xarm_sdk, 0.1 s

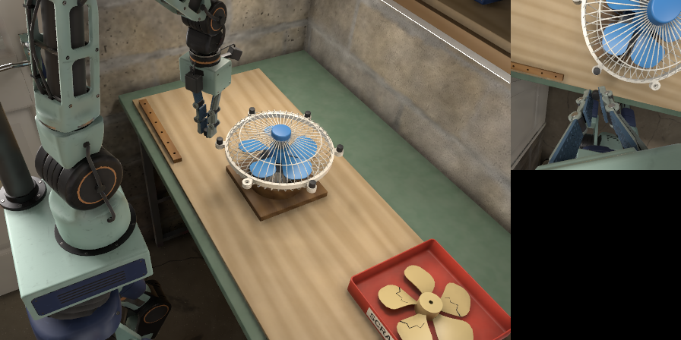R 332 166 215, 0 1 -100, 50 -87 -1, 14. Base. Camera 7 -619 913, 36 61 -70, 88 -47 5
arm.set_servo_cartesian([331.7, 165.7, 214.6, -179.5, -0.4, 29.9])
arm.set_gripper_position(88)
base.move(0.0, 0.0, 0.0)

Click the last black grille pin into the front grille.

arm.set_servo_cartesian([347.5, 112.8, 220.6, -179.9, -0.1, 29.9])
arm.set_gripper_position(0)
base.move(-0.1, -0.2, 0.0)
